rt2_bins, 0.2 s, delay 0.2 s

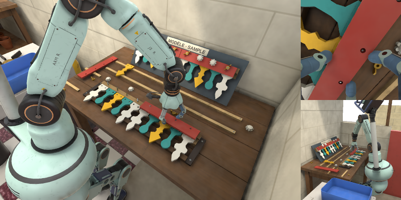R 306 -296 53, 0 0 -100, 100 -1 0, 62, tips 0 -41 147, 34 19 146, -32 19 146. Base. Camera -144 -540 676, 55 43 -71, 60 -80 -2

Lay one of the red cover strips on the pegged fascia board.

0 128 128 128 128 128 128 147 128 122 129 129 132 128 127 132 129 128 128 128
